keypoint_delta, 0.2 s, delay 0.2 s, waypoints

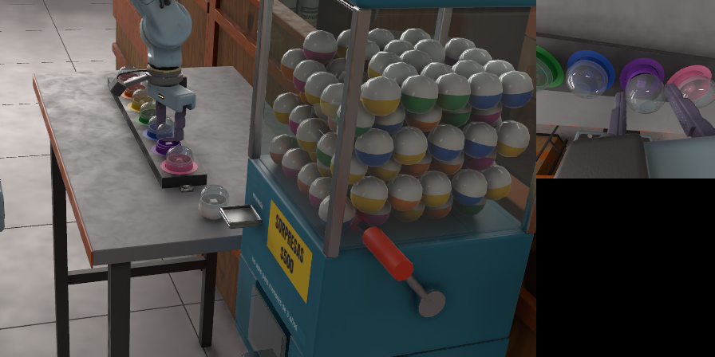R -152 638 1534, 0 100 0, 64 0 -77, 49. Base. Camera 703, 3 43 90, 100 -8 0

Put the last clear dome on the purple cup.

R501510500501501496495501504 B500501500
